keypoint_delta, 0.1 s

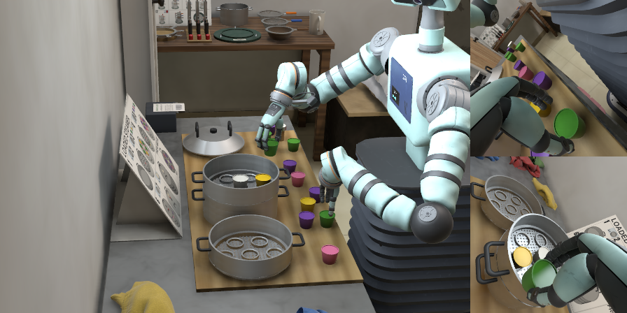R 110 798 1694, 1 100 1, -70 1 -71, 34, tips 13 14 105, 18 61 105, 4 61 105. L 267 921 1570, 0 100 0, 8 0 -100, 56, tips 12 -5 105, 18 -74 106, 4 -74 105. Base. Camera 999, 1 44 90, 100 -1 0

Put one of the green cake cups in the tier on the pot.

R483498451489500487507499511t501516497i499490498m500495499 L500499500499501504500501495t500500500i500500500m500500500 B500500500
